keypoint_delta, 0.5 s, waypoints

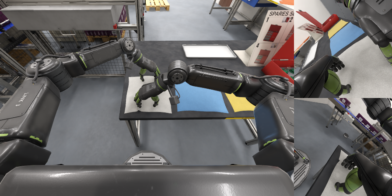R 1 449 270, 0 100 0, -100 0 0, 56, tips 15 11 124, 21 83 126, 4 82 125, -13 83 122, -26 82 111. L 13 448 442, 1 100 0, -100 1 -1, 58, tips 15 -11 124, 21 -83 125, 4 -84 125, -12 -82 121, -28 -84 109. Base. Head 0 55. Camera 471, 0 82 57, 100 0 0

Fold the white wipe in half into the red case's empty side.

R500506501494501498503500498t500501500i500499500m500499500r500499500l498501498 L501507501502500499493501498t500498500i500502500m500503500r500501500l500500500 B500501500 E501500
